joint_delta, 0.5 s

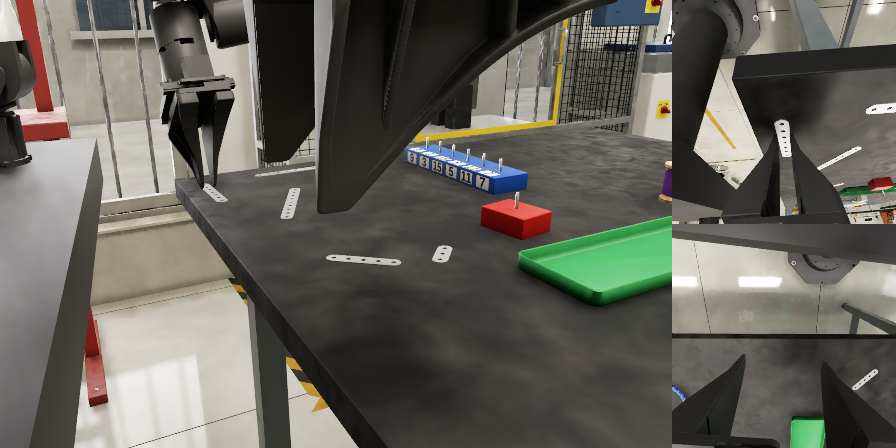R joints 13 0 110 71 89 12, 279 -238 136, 0 2 -100, 0 100 2, 75. L joints 7 -3 143 30 59 -73, 291 222 14, 9 -52 -85, 99 14 2, 12. Camera 216 -453 186, 32 89 -34, 94 -34 -2

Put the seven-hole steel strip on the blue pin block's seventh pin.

L531445551417563710499
